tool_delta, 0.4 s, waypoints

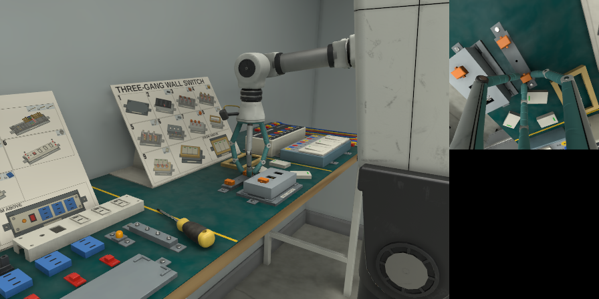R 73 335 962, 0 100 0, 12 0 99, 24, tips 0 -16 199, 21 12 199, -13 8 200. Base. Camera 359, 0 27 96, 100 -1 0

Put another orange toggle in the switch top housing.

R500500500500500500483t500506499i493496499m509495497 B500500500
